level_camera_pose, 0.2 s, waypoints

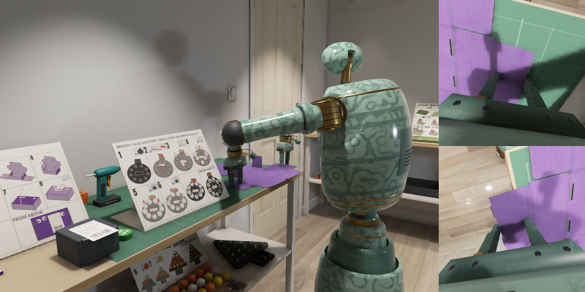R 350 436 1796, -4 100 -6, -63 -7 -78, 52. L 68 435 1438, 4 100 4, -62 6 -78, 52. Base. Camera 1249, 0 18 98, 100 1 0
R588609699496600494437493422052 L517609609504600504438506422052 B500500500

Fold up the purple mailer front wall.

R587608698496600492438491422050 L518608611506600507438509422050 B500499500
